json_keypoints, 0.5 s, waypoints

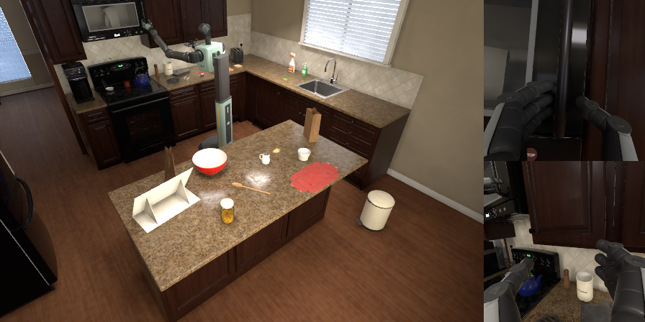R 636 -319 1404, 97 16 16, 17 -99 0, 95, tips 0 -57 145, 23 55 147, 0 55 147, -23 56 146. L 927 57 1690, 86 -34 37, -37 -93 0, 35, tips 0 27 145, 23 -26 147, 0 -26 146, -23 -25 147. Base. Camera -1944 2592 2303, 42 -69 -59, -86 -52 0
{"right": {"points": [519.2, -338.3, 1384.1, 626.4, -262.1, 1403.6, 645.4, -375.1, 1404.0], "thumb": [0.0, -57.4, 145.1], "index": [23.0, 55.3, 146.6], "middle": [0.0, 54.9, 147.0], "ring": [-23.0, 55.9, 146.4]}, "left": {"points": [823.0, 97.7, 1645.2, 916.4, 31.1, 1690.0, 936.7, 82.4, 1690.0], "thumb": [0.0, 27.0, 145.2], "index": [23.0, -25.5, 146.6], "middle": [0.0, -25.8, 146.4], "ring": [-23.0, -25.1, 146.8]}, "base": [0.0, 0.0, 0.000]}

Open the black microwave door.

{"right": {"points": [519.3, -338.5, 1384.0, 626.5, -262.3, 1403.5, 645.5, -375.3, 1404.0], "thumb": [0.0, -57.6, 145.2], "index": [23.0, 55.2, 146.5], "middle": [0.0, 55.0, 147.0], "ring": [-23.0, 56.0, 146.3]}, "left": {"points": [823.1, 97.7, 1645.3, 920.0, 40.0, 1690.0, 933.2, 73.5, 1690.0], "thumb": [0.0, 16.0, 145.2], "index": [23.0, -19.0, 146.2], "middle": [0.0, -16.6, 146.4], "ring": [-23.0, -14.0, 146.9]}, "base": [0.0, 0.0, -0.001]}
